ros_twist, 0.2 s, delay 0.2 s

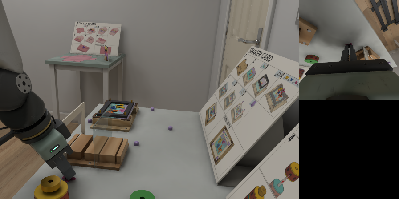R 312 -295 19, 32 -28 -91, 64 77 -1, 4. Base. Camera -117 -504 342, 94 9 -32, 11 -99 5

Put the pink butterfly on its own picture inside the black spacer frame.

twist: {linear: {x: 0.000, y: 0.000, z: 0.030}, angular: {x: 0.00, y: 0.00, z: -0.09}}
gripper: {position: 0.000}
cmd_vel: {linear: {x: 0.000, y: 0.000}, angular: {z: 0.00}}
